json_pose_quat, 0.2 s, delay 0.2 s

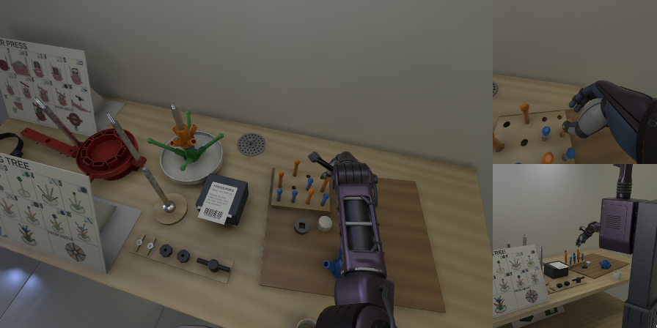R 579 -463 139, 25 28 -93, 74 -67 0, 25, tips 13 20 104, 20 58 105, 5 58 105, -8 34 55, -18 33 50. Base. Camera 186 -287 747, 56 6 -83, 3 -100 -5
{"arm": {"position": [0.579, -0.463, 0.139], "rotation": [0.078, -0.896, -0.400, -0.175], "gripper": 0.025, "thumb": [0.013, 0.020, 0.104], "index": [0.020, 0.058, 0.105], "middle": [0.005, 0.058, 0.105], "ring": [-0.008, 0.034, 0.055], "little": [-0.018, 0.033, 0.050]}, "base": [0.000, 0.000, 0.000]}

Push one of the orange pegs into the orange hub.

{"arm": {"position": [0.580, -0.461, 0.139], "rotation": [0.077, -0.896, -0.400, -0.173], "little": [-0.017, 0.032, 0.050]}, "base": [0.000, -0.002, -0.007]}
